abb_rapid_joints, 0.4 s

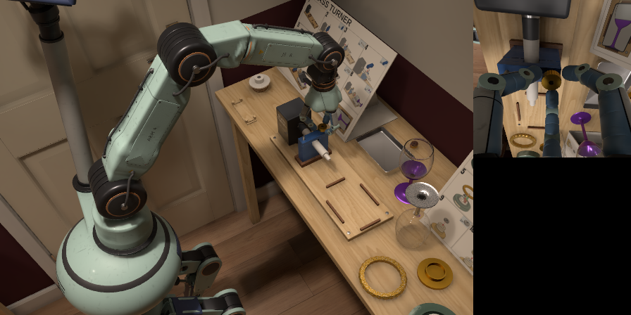R joints 1 24 84 1 62 23, 527 -5 127, 0 1 -100, 91 -41 -1, 30, tips 0 -23 146, 20 11 146, -20 12 147. Torso joints 178. Base. Camera 30 -799 1101, 19 63 -75, 90 -42 -13
MoveAbsJ [0.8,23.8,83.8,0.8,61.7,22.9], vmax, fine, tool0;
g_MoveTo 29.7;
Set_thumb [0.0,-22.7,146.4];
Set_index [19.7,11.2,146.3];
Set_middle [-20.1,11.6,146.5];
Set_torso [177.8];
Set_base [0.0,0.0,0.0];

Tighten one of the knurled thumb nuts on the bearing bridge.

MoveAbsJ [0.9,23.7,83.9,0.9,61.6,-29.1], vmax, fine, tool0;
g_MoveTo 29.6;
Set_thumb [0.0,-22.9,146.8];
Set_index [20.0,11.2,146.4];
Set_middle [-20.7,11.5,146.5];
Set_base [0.0,0.1,0.0];
